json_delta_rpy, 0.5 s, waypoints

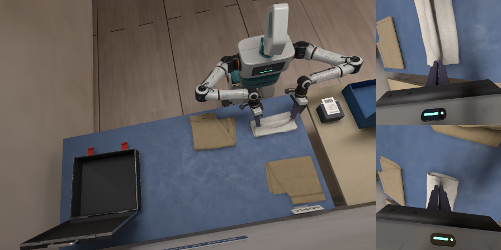R 447 -116 53, 46 14 -88, -89 -1 -46, 4. L 437 116 55, 46 -14 -88, -89 -1 -46, 4. Base. Camera 971 -492 1556, -38 -5 -92, 15 98 -12

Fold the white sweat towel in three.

{"right": {"position": {"x": -5.1, "y": 0.2, "z": -17.4}, "rotation": {"roll": 0.1, "pitch": -2.4, "yaw": 0.4}, "grip": 0.00}, "left": {"position": {"x": -5.6, "y": 0.3, "z": -18.9}, "rotation": {"roll": 0.2, "pitch": -2.3, "yaw": 0.0}, "grip": 0.00}}
